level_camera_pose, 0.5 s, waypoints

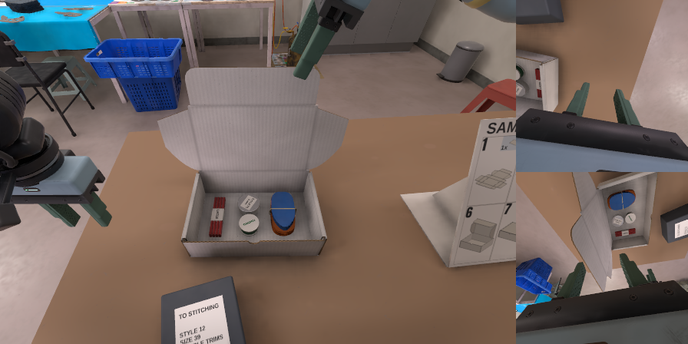R 65 137 368, -33 93 15, -3 15 -99, 60. L -281 332 206, 0 100 1, -100 0 0, 43. Base. Head 0 47. Camera 493, 0 73 68, 100 0 0
R516534342467593515497515401060 L430583302500600501400500500043 B500500500 E500500

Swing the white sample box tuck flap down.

R515534353465593513500514401060
